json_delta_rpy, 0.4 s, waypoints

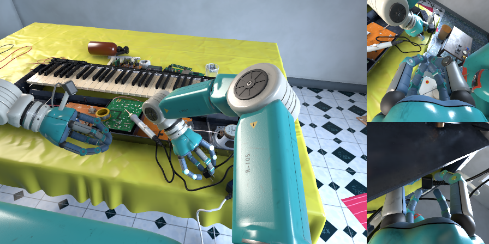R 442 -190 33, -26 -64 -72, -58 -50 65, 40, tips 0 -27 123, 27 0 123, 0 27 123, -27 0 123. L 361 38 178, 15 -85 -50, -34 -52 79, 8, tips 0 11 123, 10 0 123, 0 -10 123, -10 0 123. Camera 36 -194 559, 74 13 -66, 18 -98 2

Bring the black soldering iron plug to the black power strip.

{"right": {"position": {"x": -1.3, "y": -4.4, "z": -4.0}, "rotation": {"roll": 0.0, "pitch": -0.1, "yaw": 0.0}, "thumb": {"thumb_x": 0.0, "thumb_y": -0.7, "thumb_z": -0.6}, "index": {"index_x": 0.4, "index_y": 0.0, "index_z": 0.1}, "middle": {"middle_x": 0.0, "middle_y": 0.4, "middle_z": 0.1}, "ring": {"ring_x": -0.3, "ring_y": 0.0, "ring_z": 0.1}}, "left": {"position": {"x": -0.2, "y": -1.1, "z": -0.6}, "thumb": {"thumb_x": 0.0, "thumb_y": 0.6, "thumb_z": -0.3}, "index": {"index_x": -0.6, "index_y": 0.0, "index_z": -0.4}, "middle": {"middle_x": 0.0, "middle_y": -0.4, "middle_z": 0.0}, "ring": {"ring_x": 0.7, "ring_y": 0.0, "ring_z": -0.4}}}
